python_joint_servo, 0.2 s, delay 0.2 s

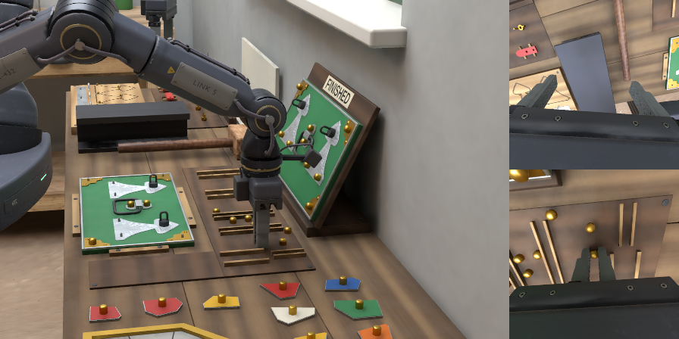R joints -7 67 3 57 -26 61 3, 625 -108 14, 0 0 -100, 33 -94 0, 12. L joints 17 2 -15 100 -18 68 -27, 330 450 228, 0 0 -100, 0 -100 0, 110. Torso joints 504. Base. Camera 775 -1411 590, -12 94 -32, 99 13 1
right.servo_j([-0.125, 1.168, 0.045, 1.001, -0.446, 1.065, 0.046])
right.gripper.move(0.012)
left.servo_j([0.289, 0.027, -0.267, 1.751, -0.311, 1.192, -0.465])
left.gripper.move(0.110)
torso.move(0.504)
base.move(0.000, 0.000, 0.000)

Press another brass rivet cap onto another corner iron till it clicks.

right.servo_j([-0.129, 1.092, 0.075, 1.066, -0.468, 1.088, 0.072])
right.gripper.move(0.000)
left.servo_j([0.290, 0.026, -0.267, 1.752, -0.311, 1.191, -0.465])
